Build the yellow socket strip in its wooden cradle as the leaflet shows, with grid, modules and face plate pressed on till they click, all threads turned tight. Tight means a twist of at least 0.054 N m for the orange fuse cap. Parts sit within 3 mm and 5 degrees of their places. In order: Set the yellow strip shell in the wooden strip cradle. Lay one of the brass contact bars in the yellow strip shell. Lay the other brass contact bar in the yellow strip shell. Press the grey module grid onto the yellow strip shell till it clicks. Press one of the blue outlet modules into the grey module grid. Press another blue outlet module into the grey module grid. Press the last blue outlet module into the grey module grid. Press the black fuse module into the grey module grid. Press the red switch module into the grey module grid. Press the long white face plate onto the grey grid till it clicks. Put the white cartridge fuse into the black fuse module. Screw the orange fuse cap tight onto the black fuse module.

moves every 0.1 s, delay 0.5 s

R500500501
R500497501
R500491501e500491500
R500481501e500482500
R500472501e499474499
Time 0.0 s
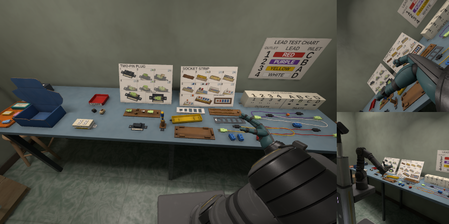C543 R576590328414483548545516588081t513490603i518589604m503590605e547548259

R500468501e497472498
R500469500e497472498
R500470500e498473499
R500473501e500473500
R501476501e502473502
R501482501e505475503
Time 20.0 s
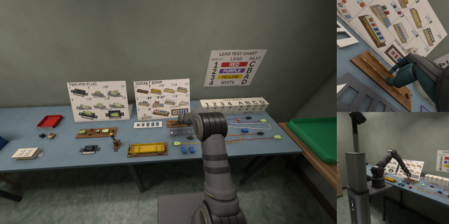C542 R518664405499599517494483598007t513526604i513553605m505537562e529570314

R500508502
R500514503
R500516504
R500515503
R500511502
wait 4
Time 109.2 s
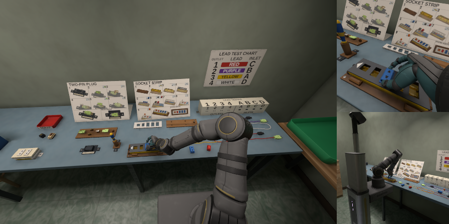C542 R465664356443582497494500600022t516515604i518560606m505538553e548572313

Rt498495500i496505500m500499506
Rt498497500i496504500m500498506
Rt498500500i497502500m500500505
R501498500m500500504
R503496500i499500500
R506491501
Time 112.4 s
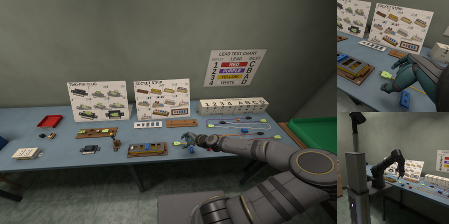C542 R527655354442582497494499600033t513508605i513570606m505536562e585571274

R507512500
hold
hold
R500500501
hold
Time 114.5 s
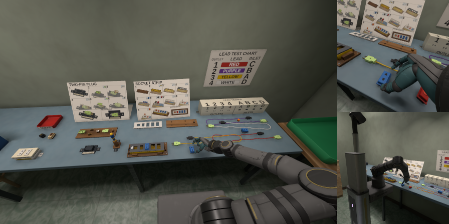C542 R537667354442581497494500600033t513508605i513570606m505536562e593583273

hold
hold
hold
R499501500
hold
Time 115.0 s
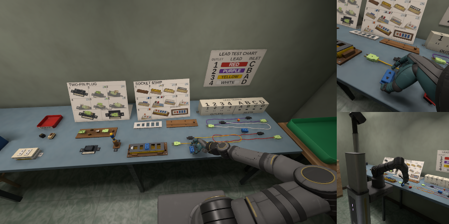C542 R535670354442581497494500600033t513508605i513570606m505536562e593584274

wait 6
Rt500505500i500497500
hold
Rt500505500i500496500
Rt500504500i500495500
Rt500504500
Rt500504500i500495500
Rt499504500i499494500
Rt499500500i500498500
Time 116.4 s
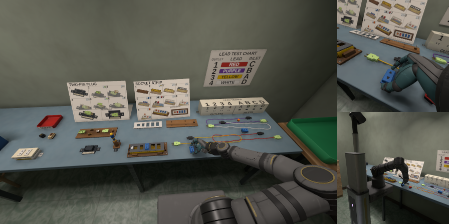C542 R535670354442581497494500600028t513512605i513568606m505536562e593585274

Rt501510498i501490497m500500499
Rt502520495i503480494m500500497
Rt502528492i503474491
Rt502527492m500500497
Rt502527492i503474491m500500497
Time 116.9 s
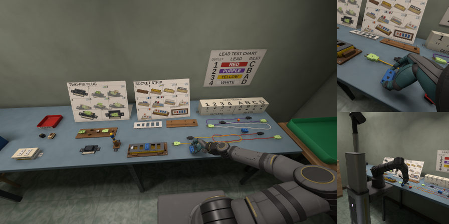C542 R535670354442581497494500600022t513515605i513563606m505536562e593585274

hold
Rm500500497
hold
hold
R500495501m500500498
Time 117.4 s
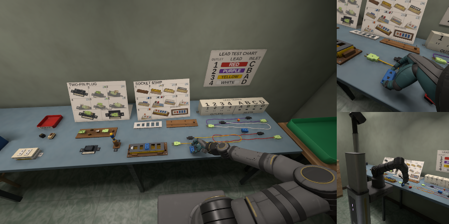C542 R535670354442581497494500600020t513517604i512561605m505536558e593585274

R500490501
R497479500
R492470500
R481463501m500501499
R470463502
R455472502
R444483502
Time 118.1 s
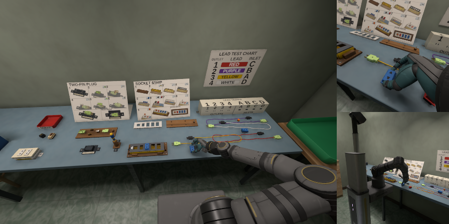C542 R534666354442581497494500600020t513517604i512561605m505537554e592582273

R436492502
R432497503
R431499502
R430499502
R431500502
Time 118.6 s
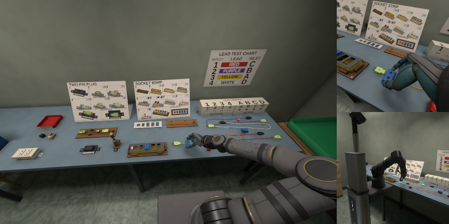C542 R519654354442582497494500600020t513517604i512561605m505537553e584570276

R433501503e455496538
R441506502e460503535
R451511502e467509532
R466514501e477512526
R479513501t501527491e487512519
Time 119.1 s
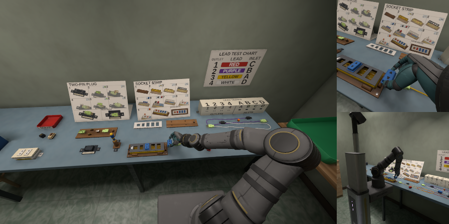C542 R491654355442582496494500600020t513517604i512561605m505537553e568564294

R490509500e494509511
Re498504505
hold
hold
hold
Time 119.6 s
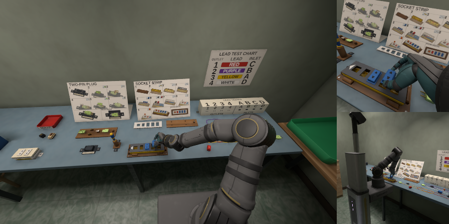C542 R474658356442582496494500600020t512517604i512561605m505537553e556567306

R501500500500499500500
hold
hold
hold
hold
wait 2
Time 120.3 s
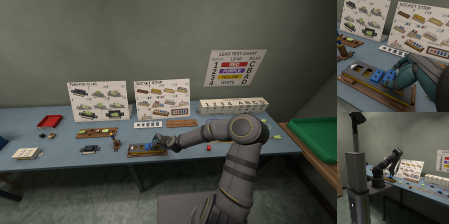C542 R473659356442582496494500600020t512517604i512561605m505537553e555568307

R500500501
R500502500499501500500
R499504500
R499506500
R499508500
R500508500
R501507500
R500506500
R500505501
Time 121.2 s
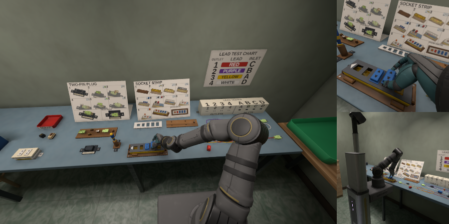C542 R473661356442582496494501600020t512517604i512561605m505537553e555569308

hold
hold
hold
R500506500
R501509500
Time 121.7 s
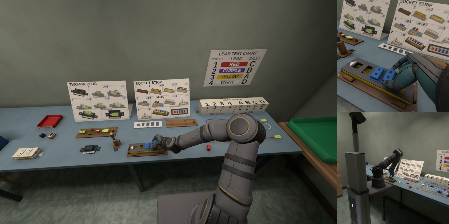C542 R473663356442581496494501600020t513517604i512561605m505537553e555571310

R501513500
R502515500
R501517500t501526492
R501517500
R500513500
R499509500
R498503499498501500500
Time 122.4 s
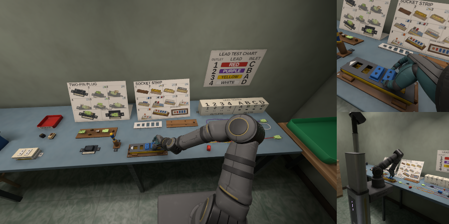C542 R473664356442581496494500600020t514517604i513561605m505537553e556572311

R498499499
R498499499
hold
hold
hold
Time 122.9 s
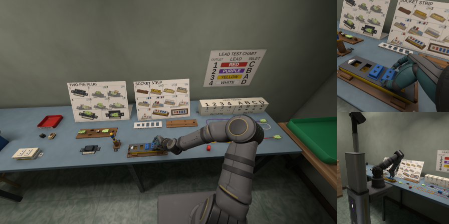C542 R480670359442581497494500600020t516516604i514560605m505537553e562578313

Rt501514497i502486497
Rt501500500i500499500
Rt500499500i500501500
Rt500499500i500501500
Rt500498500i500502500
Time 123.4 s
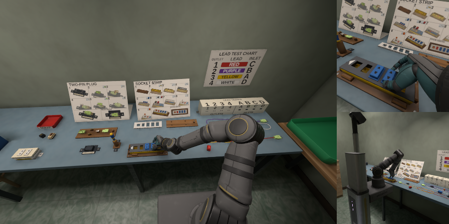C542 R473664356442581496495501600021t513516604i512561605m505537553e556572311

Rt500498500i500502500
Rt500494500i500507500m500499503
Rt500496500i501508500m500500505
Ri501508500m500500506
Rm500500505
R501498501i500499500m500500504
R503495501m500500503
R507491501m500500502
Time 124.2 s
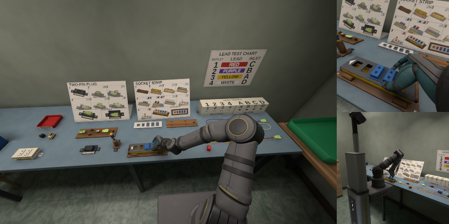C542 R473664356442581496495502600028t513511604i512566605m505537554e556572311

R511486501
R512485501
R510486501
R507490501
hold
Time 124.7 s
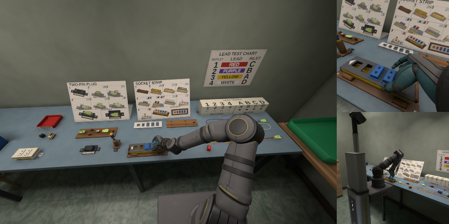C542 R474663356442581495495502600031t513509604i513570605m505537562e556571310

hold
hold
hold
R505496501500501500500t500498500i500501500
R512492502500504500500
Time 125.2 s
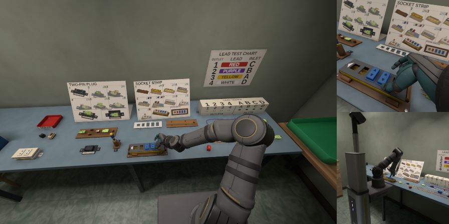C542 R477659356442581496495502600031t513509604i513570605m505537562e558567305

R527489504500508500500
R540489507500513500500
R553492510500516500500
R561496512500519500500
R565499515501520500500
R567500516500521500500
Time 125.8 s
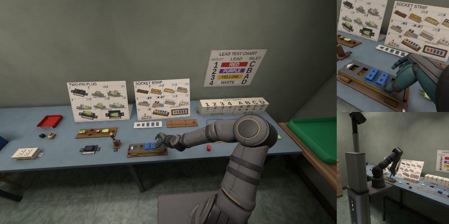C542 R480657357442581497497502600033t513508604i513570605m505537562e559565302

R567500516500521500500
R568500514500522499500e513497479
R567500511500522499500
R567500508500522499500
R565500506500521500500
